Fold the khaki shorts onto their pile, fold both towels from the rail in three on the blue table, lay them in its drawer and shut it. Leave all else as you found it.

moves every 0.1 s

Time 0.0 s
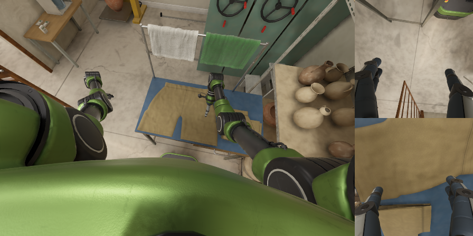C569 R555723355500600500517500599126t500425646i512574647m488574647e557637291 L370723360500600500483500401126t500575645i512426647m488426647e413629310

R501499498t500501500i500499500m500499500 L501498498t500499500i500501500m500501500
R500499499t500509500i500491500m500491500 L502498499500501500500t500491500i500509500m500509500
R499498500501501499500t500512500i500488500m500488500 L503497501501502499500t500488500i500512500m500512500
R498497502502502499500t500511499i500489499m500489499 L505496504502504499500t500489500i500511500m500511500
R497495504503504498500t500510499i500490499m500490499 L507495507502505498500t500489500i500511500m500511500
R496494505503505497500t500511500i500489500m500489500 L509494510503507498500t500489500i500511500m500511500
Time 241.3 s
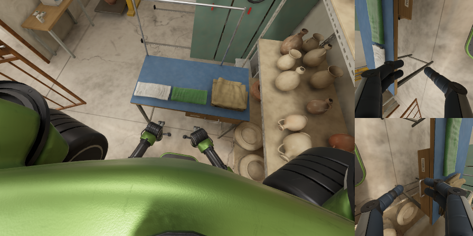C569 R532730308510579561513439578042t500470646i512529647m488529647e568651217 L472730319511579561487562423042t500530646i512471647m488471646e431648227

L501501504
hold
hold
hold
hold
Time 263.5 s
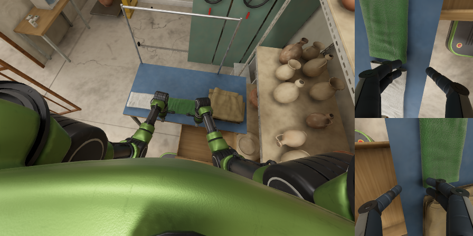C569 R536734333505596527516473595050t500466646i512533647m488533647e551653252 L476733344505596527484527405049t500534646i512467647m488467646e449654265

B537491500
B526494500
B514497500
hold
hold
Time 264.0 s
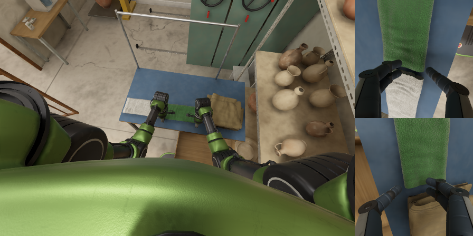C569 R536733333505596527516473595050t500466646i512533647m488533647e551653251 L476733343505596527484527405049t500534646i512467647m488467646e449654264

hold
hold
hold
hold
hold
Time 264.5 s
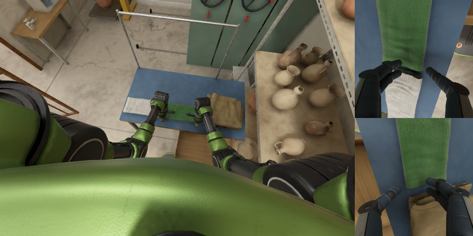C569 R537733334505596527516473595050t500466646i512533647m488533647e552653254 L476733345505596527484528405049t500534646i512467647m488467646e450654267

hold
hold
hold
hold
hold
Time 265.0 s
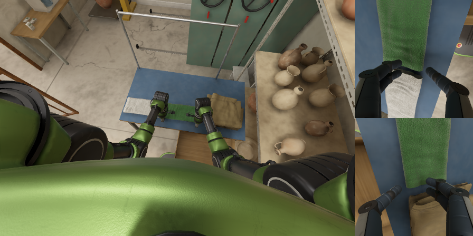C569 R537733334505596527516473595050t500466646i512533647m488533647e552653253 L476733345505596527484528405049t500534646i512467647m488467646e450654266

Rm500501500 Lt500501500i500499500
R500501500499500500500t500497500i500503500m500503500 L500501500499500500500t500503500i500497500m500497500
R500502501498500500500t500496500i500504500m500504500 L500502501498500500500t500504500i500496500m500496500
R501505503496500501500t500495500i500505500m500505500 L500505502496500501500t500505500i500495500m500495500
R501508505495500501500 L501507504495500501500
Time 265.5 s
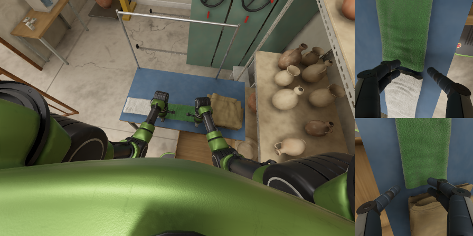C569 R537734335505597525516474595057t500463646i512536647m488536647e552653255 L476734345505597526484526405056t500537646i512464647m488464646e450654268

R502511506493500501500t500496500i500504500m500504500 L501511505493500501500t500504500i500496500m500496500
R501512507493500501500 L501512506492500501500t500503500i500497500
R501514506492500502500 L500514506492500501500
R501514505492500502500 L500514505492500502500
R501515504493500502500 L500516504493500502500m500499500
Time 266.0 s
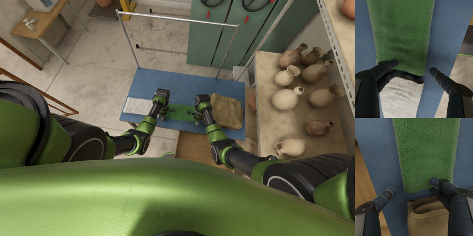C569 R537739337503599516517484597064t500459646i512540647m488540647e551650265 L476739347503599516483516403064t500541646i512460647m488460646e453652277

R501516503493500501500 L501516502493500501500
R500517503494500501500 L501517502494500501500
R500517502495500501500 L501517501495500501500
R500515501496500501500 L500515501496500501500
R500511499 L500511500
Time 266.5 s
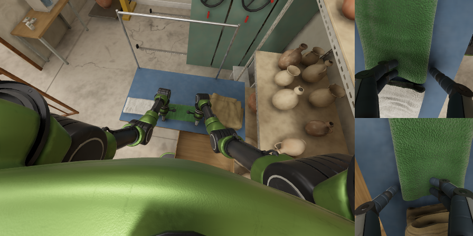C569 R537746338501600508517492598064t500459646i512540647m488540647e550646276 L477746348501600508483508402064t500541646i512460647m488460646e456649287

Rm500501500 L500507499498500500500
R500504498499500500500
Ri500501500m500502500 Li500498501m500498501
hold
Ri500501501
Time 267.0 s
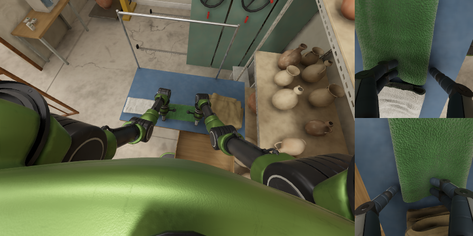C569 R537747339501600508517492598064t500459646i512540646m488540646e550645280 L477747349501600507483508402064t500541646i512460646m488460646e457648291

hold
Ri500500501m500500501 Li500500501m500500501
R501504499499500500500t500504500i500497501m500497501 L500504499499500500500t500496499i500503500m500503500
R501504501500500500500t500509499i500493500m500493500 L500504500500500500500t500497500m500503501
R501504501501500500500t500518497i500487499m500487499 L500505501501500500500t500495499i500504500m500504500
R501505501501500500500t500519496i500485498m500485498 L500505501t500487498i500510499m500510499
